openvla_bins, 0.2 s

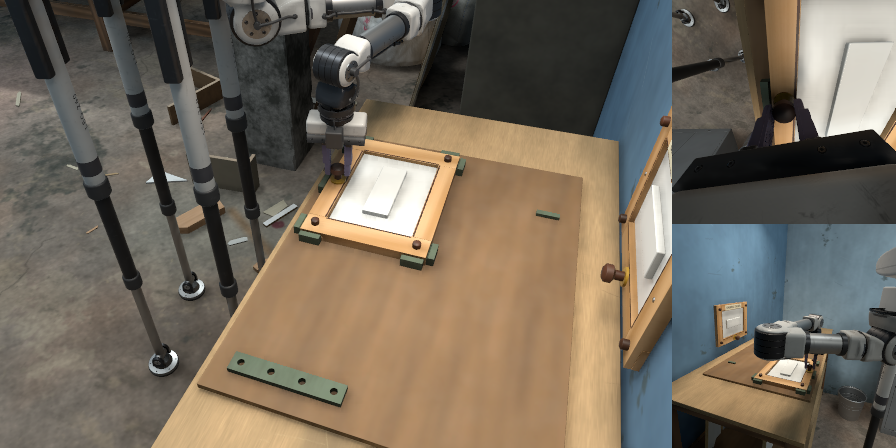R 4 -113 1144, 2 74 68, 99 8 -11, 28. Base. Camera 1594, -2 -74 -68

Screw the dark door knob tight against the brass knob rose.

128 128 128 128 130 130 100 128 128 128
